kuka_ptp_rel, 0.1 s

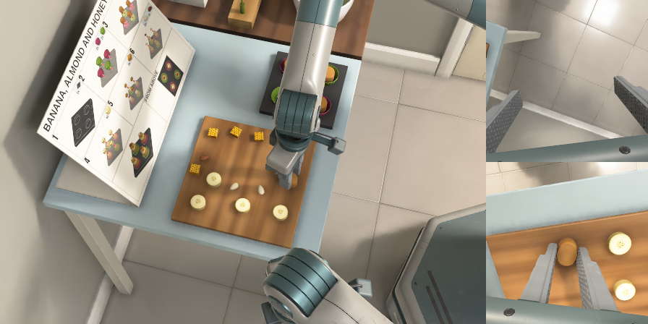R joints 102 48 -114 110 -88 73 -72, 569 -273 44, 0 0 -100, 74 67 1, 28. L joints 106 18 -92 73 104 -98 56, 688 78 260, 0 0 -100, 0 100 0, 128. Torso joints 596. Base. Camera 802 283 1307, -10 -44 -89, -96 27 -2

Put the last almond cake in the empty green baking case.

R: PTP_REL {A1 0.78, A2 0.21, A3 0.41, A4 0.06, A5 0.79, A6 0.80, A7 -0.30}
R: GRIP(27.3)
